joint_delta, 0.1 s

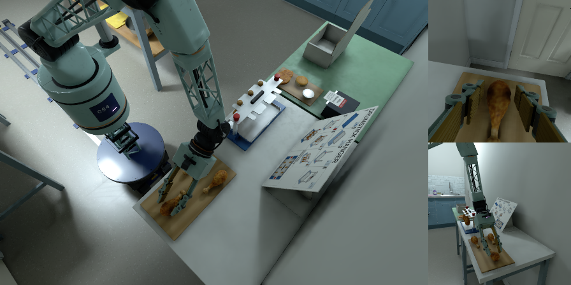R joints -13 53 115 -71 53 -15, 708 -110 63, 3 -77 -64, -100 -4 0, 59. Torso joints 224. Base. Camera 982 -157 956, -32 35 -88, 74 67 -1

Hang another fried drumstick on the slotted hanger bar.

R506514501482493518500 B500500500
